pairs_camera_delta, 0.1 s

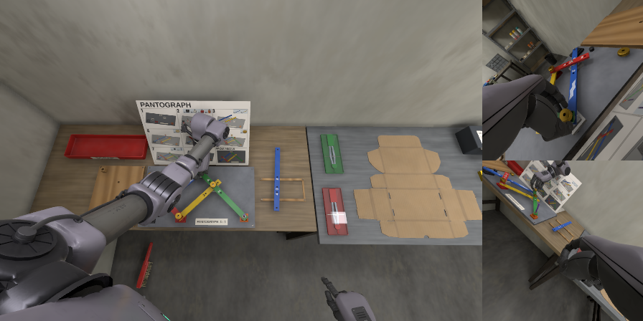R 273 418 664, 0 38 93, -18 -91 37, 0, tips 33 78 95, 26 110 121, 5 40 64, -11 37 59, -27 36 54. L -177 37 945, 1 39 92, 29 -88 37, 27, tips 15 -25 124, 22 -68 125, 5 -67 125, -11 -40 66, -27 -38 60. Base. Head 35 68. Camera 939, 0 -38 -93

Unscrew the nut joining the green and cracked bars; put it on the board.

R: thumb thumb_x=+0 thumb_y=+0 thumb_z=-1 index index_x=+0 index_y=+0 index_z=+0 middle middle_x=+0 middle_y=+0 middle_z=+1 ring ring_x=+0 ring_y=+0 ring_z=+0 little little_x=+0 little_y=+0 little_z=+0 | L: position x=+0 y=+0 z=+0 rotation rx=+0.2 ry=+0.0 rz=+1.1 grip=-8 thumb thumb_x=+0 thumb_y=-3 thumb_z=+0 index index_x=+0 index_y=+3 index_z=+0 middle middle_x=+0 middle_y=+5 middle_z=+0 ring ring_x=+0 ring_y=-1 ring_z=-1 little little_x=+0 little_y=+0 little_z=-1
